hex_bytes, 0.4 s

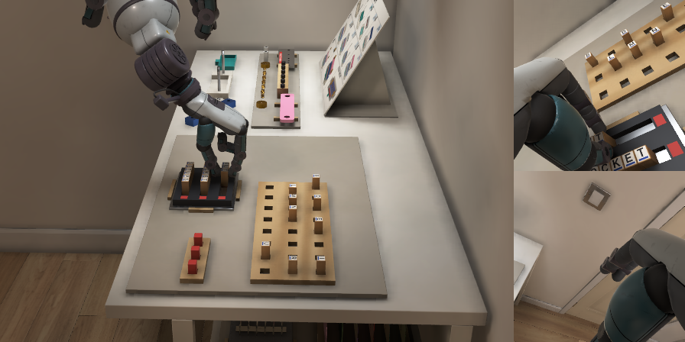R -132 246 900, 0 100 0, 98 0 -21, 119, tips 21 -14 152, 30 130 154, 6 130 155. L -72 709 1417, 0 100 2, -100 1 -5, 3, tips 21 -41 153, 24 -73 155, 9 -56 79. Camera 768, 0 45 89, 100 1 0

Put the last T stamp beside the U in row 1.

8008008008008008000008008008008008008008008008007FA7F57FF800800800F427F681F8038007D5803800800800
